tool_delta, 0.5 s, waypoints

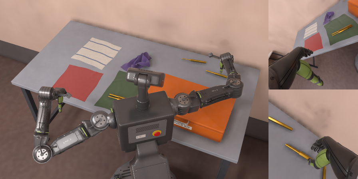R 578 1500 1539, 0 100 1, 45 0 89, 34, tips 15 22 124, 21 71 126, 4 72 125, -12 72 121, -28 74 109. L -432 1330 1116, 0 100 0, -12 0 -99, 96, tips 15 12 123, 21 -106 124, 4 -106 125, -13 -107 122, -28 -104 102. Base. Camera 1562, -2 74 67, 100 2 0

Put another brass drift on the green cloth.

R501495548500500500501t500500500l500500500 L500500500 B500500500
